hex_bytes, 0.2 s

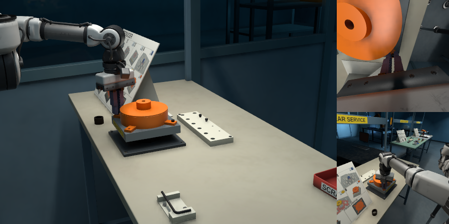R -168 402 1187, 0 100 0, -75 0 -66, 8. Base. Camera 490, -1 33 94, 100 3 0

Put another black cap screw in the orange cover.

8068028037FF801858FF7800800800
